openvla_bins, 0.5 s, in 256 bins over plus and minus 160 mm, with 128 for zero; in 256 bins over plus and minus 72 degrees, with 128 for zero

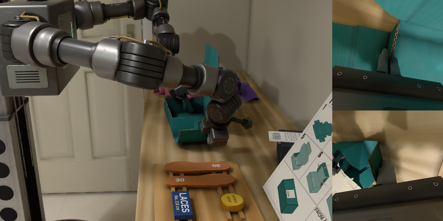R 143 93 1200, -7 51 86, 11 86 -50, 0. L 100 -7 1533, 45 84 31, 8 30 -95, 2. Base. Camera 538, -1 -94 -34

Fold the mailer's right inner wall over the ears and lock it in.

127 119 136 127 130 122 35 128 128 127 132 128 129 0 128 128 128
